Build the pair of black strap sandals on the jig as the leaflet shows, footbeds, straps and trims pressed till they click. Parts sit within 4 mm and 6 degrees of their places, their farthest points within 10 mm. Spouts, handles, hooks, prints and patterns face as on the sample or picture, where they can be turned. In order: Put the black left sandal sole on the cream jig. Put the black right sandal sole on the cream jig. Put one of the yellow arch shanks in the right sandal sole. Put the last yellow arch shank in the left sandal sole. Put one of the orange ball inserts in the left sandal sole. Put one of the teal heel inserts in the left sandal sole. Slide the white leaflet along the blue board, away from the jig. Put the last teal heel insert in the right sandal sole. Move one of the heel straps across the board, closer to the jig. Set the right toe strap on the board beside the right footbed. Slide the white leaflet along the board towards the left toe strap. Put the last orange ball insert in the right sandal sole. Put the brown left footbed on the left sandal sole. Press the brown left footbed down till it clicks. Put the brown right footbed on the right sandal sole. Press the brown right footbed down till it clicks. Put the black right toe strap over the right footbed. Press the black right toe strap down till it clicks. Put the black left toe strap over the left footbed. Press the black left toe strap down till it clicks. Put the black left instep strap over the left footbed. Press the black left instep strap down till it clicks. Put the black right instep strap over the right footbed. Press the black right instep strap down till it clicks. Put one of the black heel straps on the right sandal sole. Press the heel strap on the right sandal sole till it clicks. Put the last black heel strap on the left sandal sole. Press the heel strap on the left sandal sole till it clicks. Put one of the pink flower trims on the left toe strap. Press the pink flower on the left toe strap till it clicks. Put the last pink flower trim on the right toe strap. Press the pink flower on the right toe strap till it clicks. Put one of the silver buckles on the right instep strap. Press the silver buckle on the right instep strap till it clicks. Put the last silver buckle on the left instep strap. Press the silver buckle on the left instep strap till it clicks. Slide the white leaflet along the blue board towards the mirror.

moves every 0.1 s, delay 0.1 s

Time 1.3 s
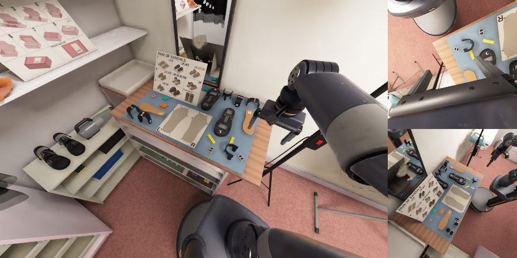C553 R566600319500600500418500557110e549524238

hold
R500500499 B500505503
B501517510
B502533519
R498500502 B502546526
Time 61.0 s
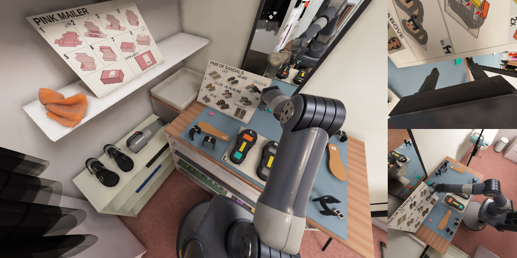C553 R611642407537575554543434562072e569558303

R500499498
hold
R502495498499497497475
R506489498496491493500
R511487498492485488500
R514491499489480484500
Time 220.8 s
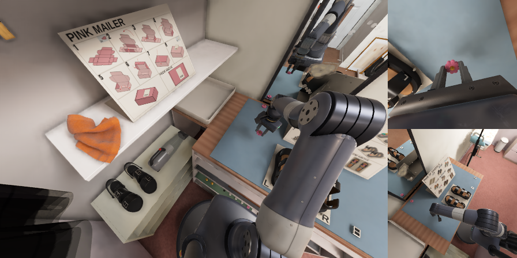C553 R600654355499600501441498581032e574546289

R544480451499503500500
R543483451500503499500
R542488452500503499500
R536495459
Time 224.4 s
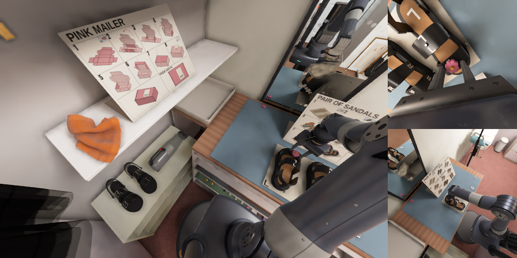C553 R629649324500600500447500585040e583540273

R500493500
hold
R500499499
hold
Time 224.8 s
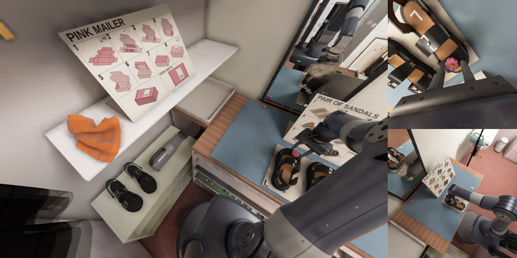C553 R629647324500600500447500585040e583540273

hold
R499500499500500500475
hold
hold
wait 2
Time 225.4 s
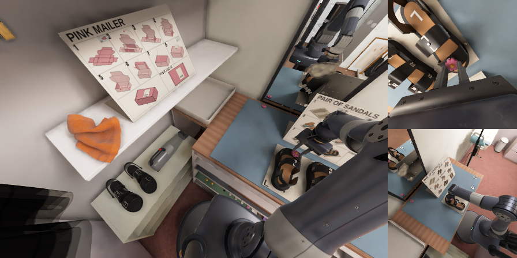C553 R629647324500600500447500585015e583540273

hold
R500502499
R500507499
R500512499
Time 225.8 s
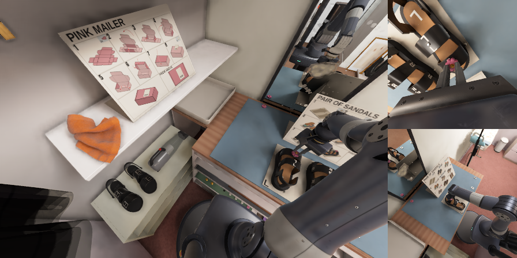C553 R629648324500600500447500585015e583540273

R500515499
R499518499
R500520499500500501500
R500521499
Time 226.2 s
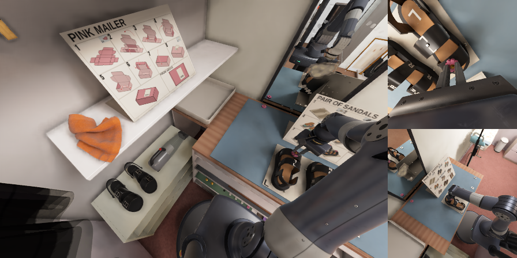C553 R629649325501600501447499585014e584540274

hold
R500520499
R500519499
R500515499
R500509499
R500503499
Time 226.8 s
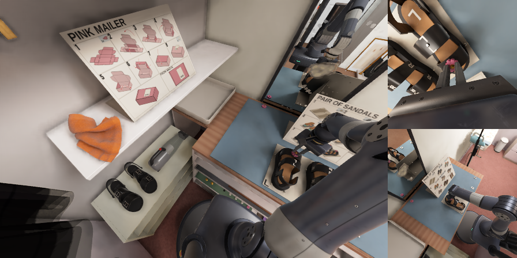C553 R629649325500600501447499585014e584540274

R500497499
R500494499
hold
hold
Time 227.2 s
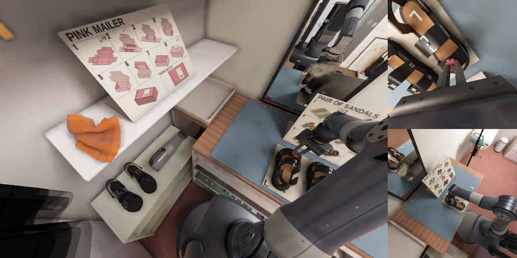C553 R629647324500600501447499585015e583540273

hold
R500493508502499499528
R501487519504497498500
R502487536507495496500
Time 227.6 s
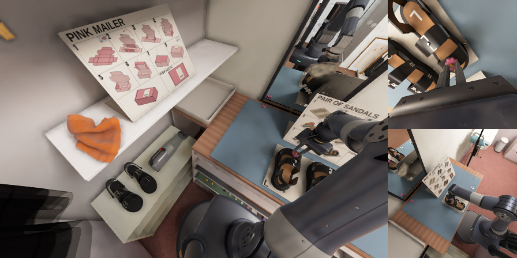C553 R629645327501600503446498584022e582539273

R503493551510493494500
R503498560511491493500
R503501563512491492500
R503504564513491492500
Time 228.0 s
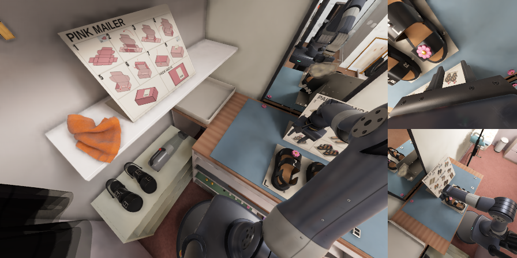C553 R630643349508598517437492577043e582544281

R503506564513491491500
R504507563512491490500
R504508563512491490500
R504510563512492490500
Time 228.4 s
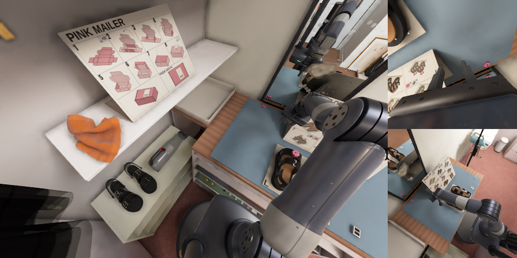C553 R631646377517592535426489566043e583554293

R504511563512492490500
R503512562511492489500
R503513561511492489500
R503514560511493489500
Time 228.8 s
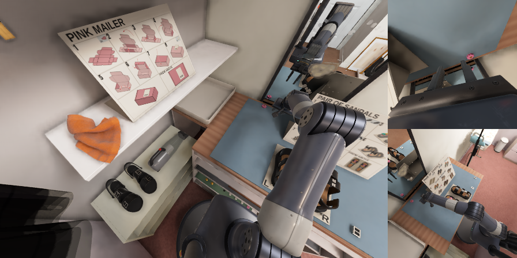C553 R632651404525582551417491555043e583571306

R504516559510493489500
R503518552509494489500
R502520544508495491500
R502519530506497493500
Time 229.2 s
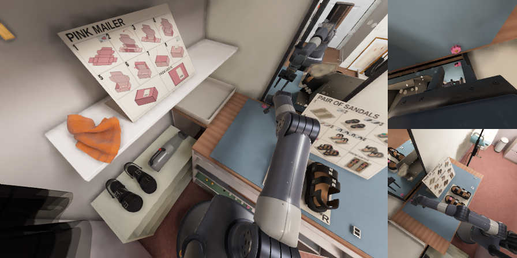C553 R633658428531570564411497546043e583596317

R502517516504498496500
R501509506
hold
R500499499
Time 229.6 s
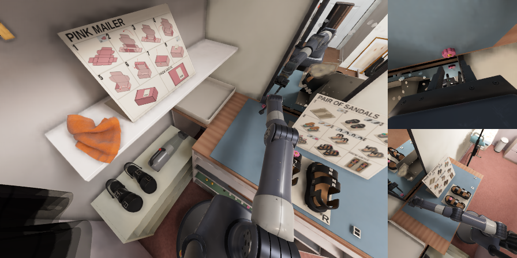C553 R633664435532566568410499544043e583606318

hold
R500501499
R501508499
R501515499501500499500
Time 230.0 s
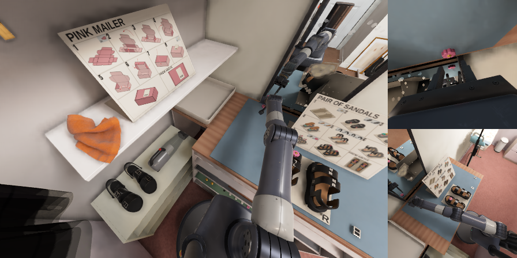C553 R633666435532566568410499543043e583608319

R501515499
R500511499
R500505499
hold
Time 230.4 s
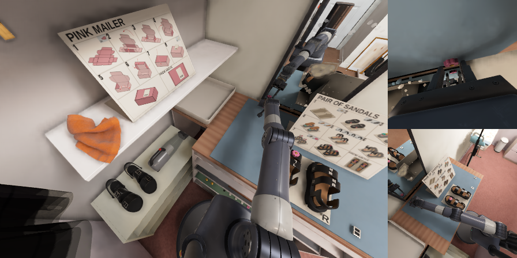C553 R633671435533565569410500544043e583612319

hold
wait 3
R500498498
hold
hold
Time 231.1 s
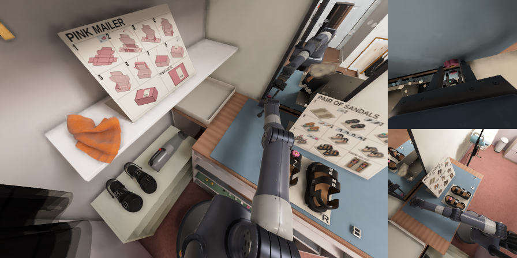C553 R633671435533565569410500544043e583611319

hold
R500499499500500500460
R500499499500500500460
R500499498500500500463
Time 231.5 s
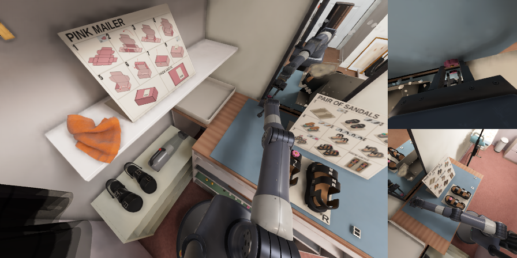C553 R633671435533565569410500544032e583612319

hold
R500495495499502501500
R499487487499504503500
R499480475498506505500
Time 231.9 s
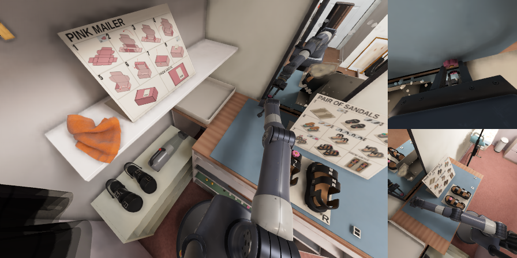C553 R633669433534566567411499546031e583605318

R498480461496510508500
R498482449494514510500
R499483440493517512500
R500483434492520512500
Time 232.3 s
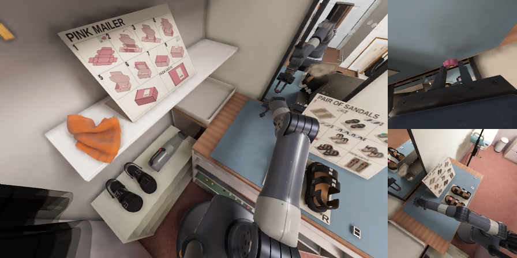C553 R633662413536575555422491562031e582579311

R501484431491523512500
R502486430491525511500
R504487431492526510500
R506486431492527508500
